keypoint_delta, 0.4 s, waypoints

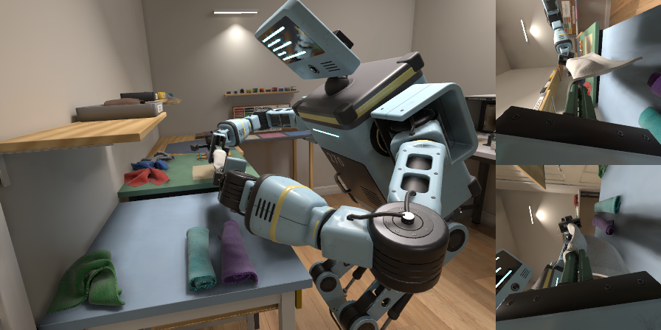R -111 220 987, 20 11 -97, -28 96 5, 5. L -68 221 762, -19 11 97, -24 96 -16, 4. Base. Camera 1162, -1 25 97, 100 5 0

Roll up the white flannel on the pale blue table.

R500496499499507501501498501 L500502499505493502496500499 B500500500
